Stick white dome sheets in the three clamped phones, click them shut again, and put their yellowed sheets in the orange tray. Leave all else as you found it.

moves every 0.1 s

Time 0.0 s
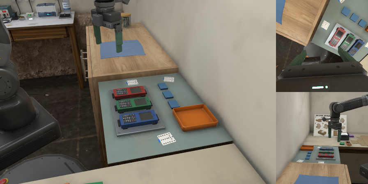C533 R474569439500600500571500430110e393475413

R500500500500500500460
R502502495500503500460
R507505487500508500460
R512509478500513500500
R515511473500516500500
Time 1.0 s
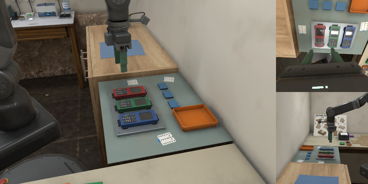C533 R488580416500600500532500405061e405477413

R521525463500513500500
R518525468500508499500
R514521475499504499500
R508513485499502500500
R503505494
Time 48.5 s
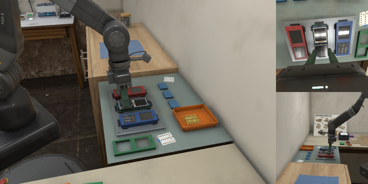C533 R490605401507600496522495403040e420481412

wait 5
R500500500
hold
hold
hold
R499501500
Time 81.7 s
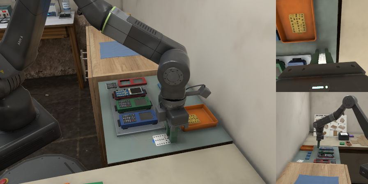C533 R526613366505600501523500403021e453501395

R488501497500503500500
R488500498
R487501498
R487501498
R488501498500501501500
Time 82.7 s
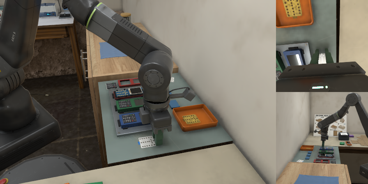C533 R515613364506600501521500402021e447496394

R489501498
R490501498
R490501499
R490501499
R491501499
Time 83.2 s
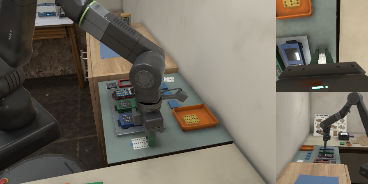C533 R510613363505600501521500402021e444494394

R490501498
R490501498
R489501498
R490501499
R491501499
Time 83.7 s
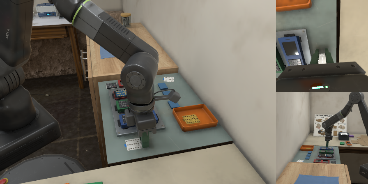C533 R505613362506600501521500402021e441492393

R490501498
R488501498
R490501499
R491501499
R491501499
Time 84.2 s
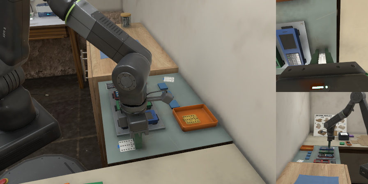C533 R501613361505600501521500402021e438491393

R491501499
R491501498
R491501498
R491501499
R490501499
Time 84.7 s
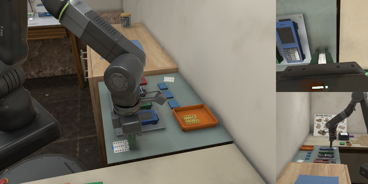C533 R496613360505600501521500402021e436489393

R489501499
R491501499
R492501499
R491501498
R491501499
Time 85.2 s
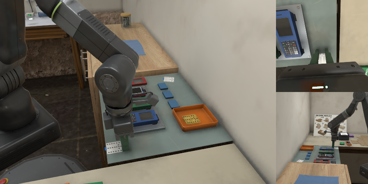C533 R492613359505600501521500402021e433488392

R491501499
R491501499
R491501499500499500500
R492501499
R493501499
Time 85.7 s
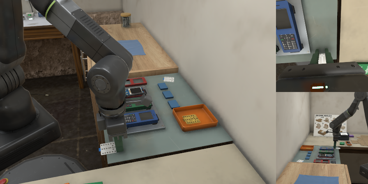C533 R487613358505600501521500402021e431487392

hold
hold
R500497501
R501494501500500501500
R499494500498500507500
R494496499497500514530
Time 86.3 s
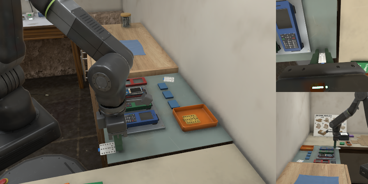C533 R487612358504600501521500402021e431487392

R491498499496500518500
R489499498495500519500
R489499498495500519500
R489498499496500519500
R490497499496500519500
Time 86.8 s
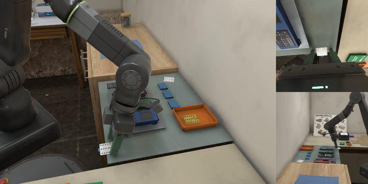C533 R482611357468594493521500402051e441492393

R490497499496500519500
R489498498496500519500
R489497498496500519500
R490497499496500518500
R492497499496500516500
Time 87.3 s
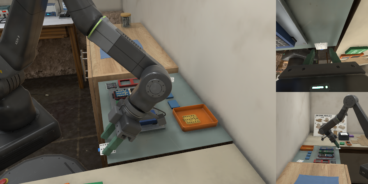C533 R477609356438577486521500402051e452501393

R495498499498500510500
hold
R498499500
hold
hold
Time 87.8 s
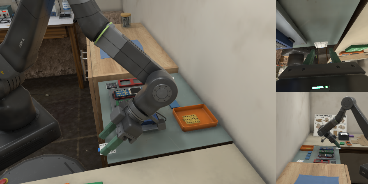C533 R476609356431571485521500402051e455503393

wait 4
R499503501
R499507501
R499508501
R499505501
R499502501
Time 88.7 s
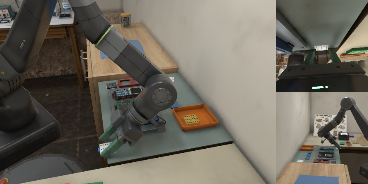C533 R475612356431571485521500402051e457505393

hold
R499500500500500500488
hold
hold
hold
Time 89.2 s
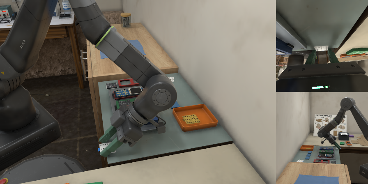C533 R475612356431571485521500402042e457505393

hold
hold
R500494500
R500487501
R500477507
R500472515
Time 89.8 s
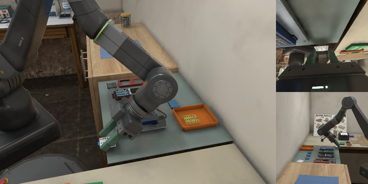C533 R476605358431571485521500402042e454502394

R502479531500500501500
R503492545
R504499552499500502500
R504499552
R505499552
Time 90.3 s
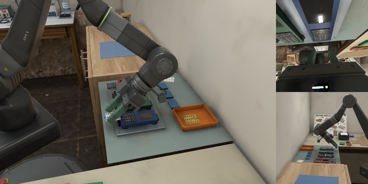C533 R478602379430569484522500402042e452499406

R504499552
R504500553501501501500
R504500553
R504500553500500501500
R504500551500500501500
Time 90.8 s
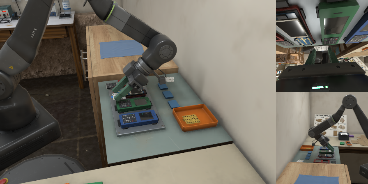C533 R481602410429568484522500402042e452500420

R503504541
R502508529
R501507515
hold
R499500500
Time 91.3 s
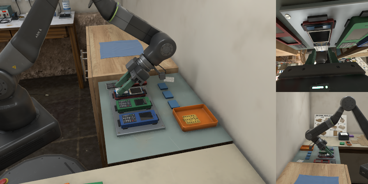C533 R482604421428568484522500402042e454503427

hold
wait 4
R499502500500500499500
R499505500500500498500
R499505500
R499504500
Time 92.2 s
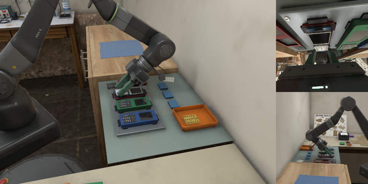C533 R482606421429569484522500402042e454503427

hold
hold
R499500500501500500507
hold
hold
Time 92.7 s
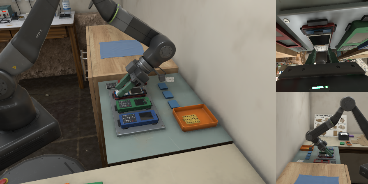C533 R482607421429569485522501402042e455504427

hold
hold
hold
hold
R499494499500500499500
R499490500500500497500
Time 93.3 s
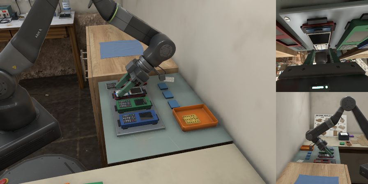C533 R482605420430570485522500402049e454503427

R500492500501500491500
R501498501503500486500
R501501500504500483500
R501502500504500482466
R501501501504500482500
